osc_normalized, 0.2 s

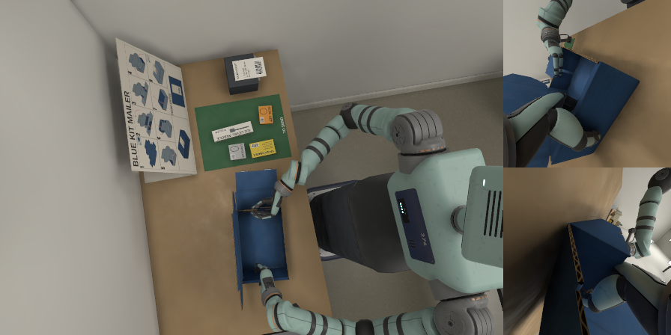R 481 -119 57, 93 -1 -36, 3 100 3, 0, tips 14 33 104, 18 42 105, 4 43 105. L 504 105 30, 35 3 -94, 8 100 6, 20, tips 13 -25 104, 18 -58 105, 4 -57 105. Base. Camera 516 -93 1209, -5 -15 -99, -98 18 2

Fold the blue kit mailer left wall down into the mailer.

[0.000, 0.000, 0.000, 0.000, 0.000, 0.000, 1.00, 0.000, 0.000, 0.000, 0.000, 0.000, 0.000, 0.000, 0.000, 0.000, 0.006, 0.003, 0.001, -0.032, 0.002, -0.017, 0.92, 0.001, -0.009, -0.004, -0.001, 0.014, -0.006, -0.001, 0.007, 0.000, 0.000, 0.000, 0.000]
